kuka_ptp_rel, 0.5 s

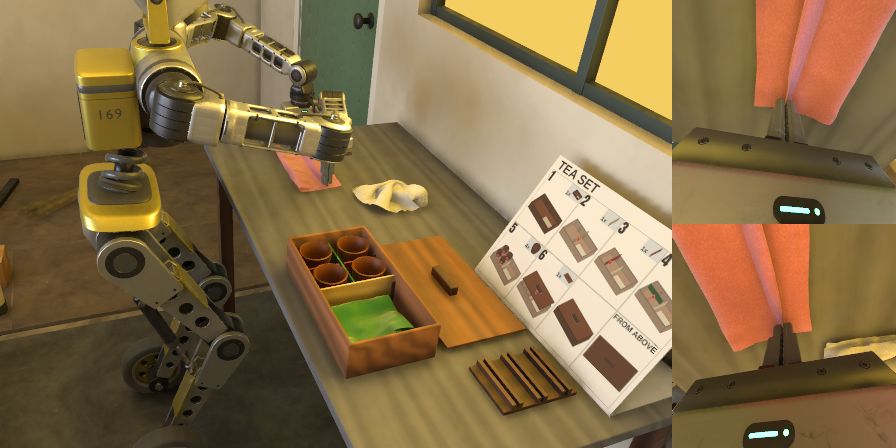R joints 76 8 -92 80 -103 84 -19, 440 26 21, 0 0 -100, 100 3 0, 2. L joints 85 53 -104 102 83 -73 -38, 433 247 22, 0 0 -100, -100 -2 0, 2. Torso joints 365. Base. Camera -58 -1337 803, 31 79 -53, 94 -32 7

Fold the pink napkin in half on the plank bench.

R: PTP_REL {A1 0.10, A2 -0.16, A3 0.06, A4 -0.69, A5 0.12, A6 -0.03, A7 -0.57}
R: GRIP(17.9)
L: PTP_REL {A1 0.01, A2 -0.40, A3 0.11, A4 -0.52, A5 -0.05, A6 -0.08, A7 0.24}
L: GRIP(14.0)
